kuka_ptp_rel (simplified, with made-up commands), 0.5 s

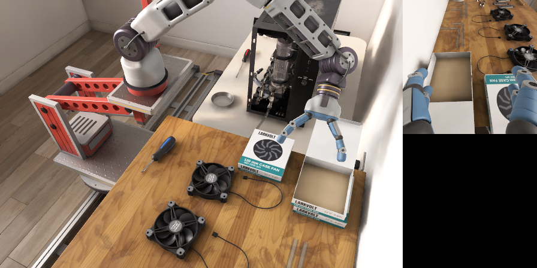R joints -1 48 81 -56 68 -147, 959 -178 127, -2 -77 -64, -100 1 1, 126, tips 18 -82 142, 18 82 142, -18 82 142, -18 -82 142. Torso joints 344. Base. Camera 955 -800 794, -32 61 -72, 91 42 -5

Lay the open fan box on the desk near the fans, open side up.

PTP_REL {A1 1.01, A2 8.39, A3 -17.62, A4 2.78, A5 4.13, A6 -8.77}
